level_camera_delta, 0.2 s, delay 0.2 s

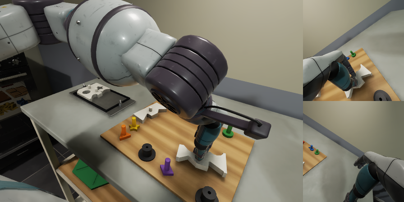R 388 131 99, 0 100 1, 60 0 80, 119, tips 21 -14 152, 30 130 154, 6 130 155. L 134 304 280, 0 100 0, -60 0 -80, 0, tips 22 -44 153, 24 -71 155, 9 -54 81. Camera 362, 1 51 86, 100 -3 0

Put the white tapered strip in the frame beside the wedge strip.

R500500500t500500500i500500500m500500500 L450462550500477500501t501491497i501509497m500499498
